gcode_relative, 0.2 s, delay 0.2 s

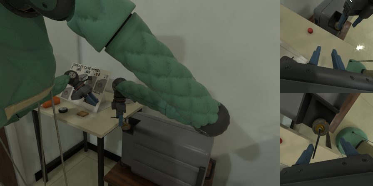R 542 -186 60, 0 0 -100, -83 -55 0, 80. L 601 4 110, 12 -71 -70, -99 -17 0, 34. Base. Camera -261 -535 559, 90 27 -35, 31 -95 7

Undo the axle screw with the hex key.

T1 G91 G1 X-18.0 Y-35.9 Z0.1 A0.0 B-0.2 C-3.4 S79.5
T2 G91 G1 X-0.1 Y-0.4 Z0.1
M100 (base) 0.1 0.0 0.1
